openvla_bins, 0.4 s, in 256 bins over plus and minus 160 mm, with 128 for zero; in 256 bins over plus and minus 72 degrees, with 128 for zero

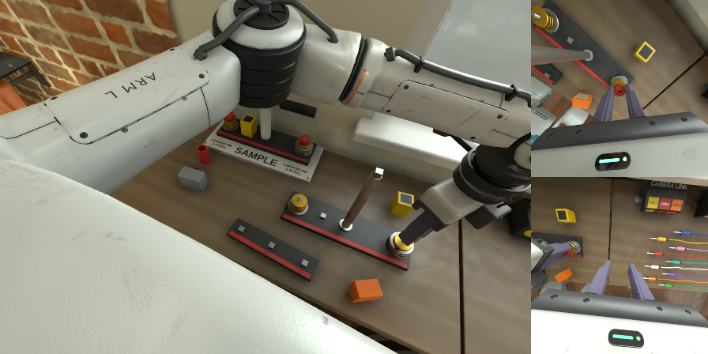R 433 118 342, 0 59 81, 88 38 -28, 42. L 280 106 454, -1 58 81, 91 -34 25, 26. Base. Head 28 54. Camera 514, 0 -59 -81

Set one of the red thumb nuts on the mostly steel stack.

128 128 128 128 128 128 83 128 129 130 128 128 128 1 128 128 128 128 128
